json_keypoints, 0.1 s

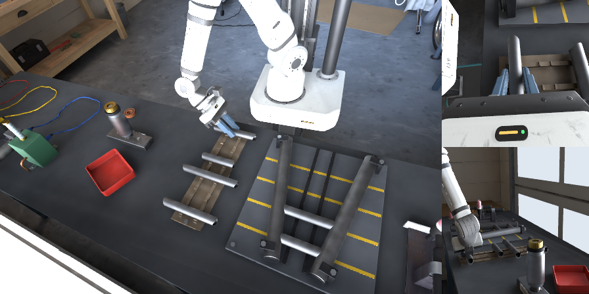R 347 -121 31, 12 69 -71, 99 -7 9, 27. Camera 914 143 696, -56 -32 -76, -35 93 -13
{"arm": {"points": [333.3, -203.9, 116.4, 324.1, -119.2, 28.7, 370.5, -122.7, 32.9]}}

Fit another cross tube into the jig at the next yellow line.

{"arm": {"points": [333.3, -204.0, 116.4, 330.9, -119.9, 29.3, 363.9, -122.4, 32.3]}}
